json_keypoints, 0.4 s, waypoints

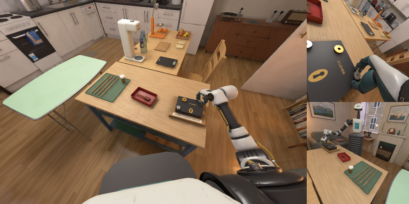R 486 -426 837, -1 -2 -100, 99 10 -1, 33, tips 15 23 124, 24 70 125, 6 71 125, -10 40 66, -21 39 60. Base. Head -9 50. Camera 88 -17 1424, 60 -9 -79, -15 -99 0
{"arm": {"points": [487.3, -423.9, 956.6, 460.3, -428.5, 836.8, 512.6, -423.2, 836.4], "thumb": [15.4, 22.9, 123.9], "index": [23.8, 70.4, 125.4], "middle": [6.0, 70.6, 125.0], "ring": [-9.7, 39.9, 66.1], "little": [-21.5, 38.9, 59.5]}, "base": [0.0, 0.0, 0.000], "head": [-0.151, 0.872]}

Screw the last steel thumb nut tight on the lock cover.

{"arm": {"points": [487.2, -426.4, 958.1, 469.8, -446.8, 838.2, 504.1, -406.6, 838.1], "thumb": [15.9, 23.3, 123.9], "index": [23.9, 70.6, 125.5], "middle": [6.0, 71.1, 125.0], "ring": [-9.7, 39.9, 65.9], "little": [-21.4, 39.4, 59.9]}}
